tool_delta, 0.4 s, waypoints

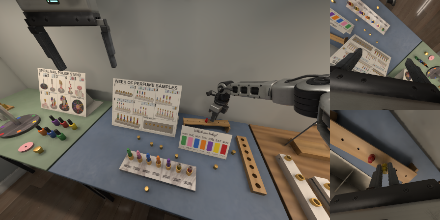R 292 466 470, 0 100 0, 75 0 66, 15. L -190 86 280, 0 100 0, -99 0 -16, 110. Base. Camera 548, 0 64 76, 100 0 0

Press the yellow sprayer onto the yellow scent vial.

R500500440499499500485 L500500500 B500500500
